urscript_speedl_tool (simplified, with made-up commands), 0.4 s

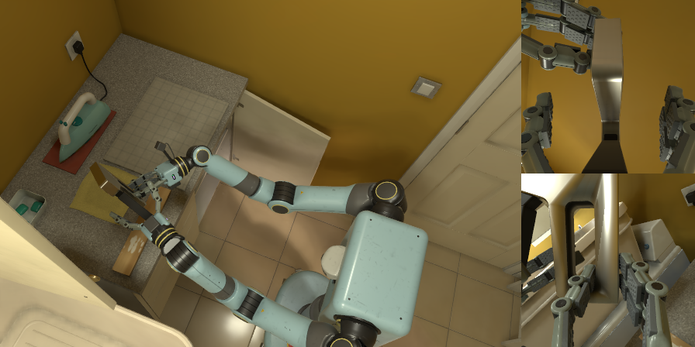R -271 1178 523, -79 -4 -61, -52 56 64, 25. L -263 1131 488, -68 7 73, -69 25 -67, 104. Camera 2403, 8 89 46, 100 -9 0

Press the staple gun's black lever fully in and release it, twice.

right: speedl(in_tool([-0.004, 0.041, 0.019, 0.17, -0.06, -0.01]), a=5)
right: rq_move(255)
left: speedl(in_tool([-0.038, -0.031, -0.104, 0.02, -0.03, -0.01]), a=5)
left: rq_move(0)
